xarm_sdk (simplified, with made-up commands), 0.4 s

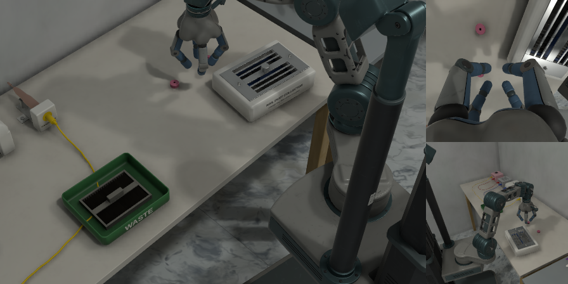R 549 106 91, -1 0 -100, -90 44 0, 40, tips 0 -29 157, 29 0 157, 0 29 157, -29 0 157. Camera -535 851 1290, 53 -39 -75, -58 -81 1
arm.set_servo_cartesian([549.3, 106.1, 91.2, 179.8, -0.4, -115.8])
arm.set_gripper_position(210)
arm.move_thumb(0.0, -29.2, 157.4)
arm.move_index(28.7, 0.0, 157.2)
arm.move_middle(0.0, 29.4, 157.4)
arm.move_ring(-29.0, 0.0, 157.4)

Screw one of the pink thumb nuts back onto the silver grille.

arm.set_servo_cartesian([586.5, 154.3, 59.0, 180.0, 0.0, -108.8])
arm.set_gripper_position(209)
arm.move_thumb(0.0, -29.0, 157.3)
arm.move_index(29.2, 0.0, 156.8)
arm.move_middle(0.0, 29.6, 157.0)
arm.move_ring(-29.5, 0.0, 157.1)
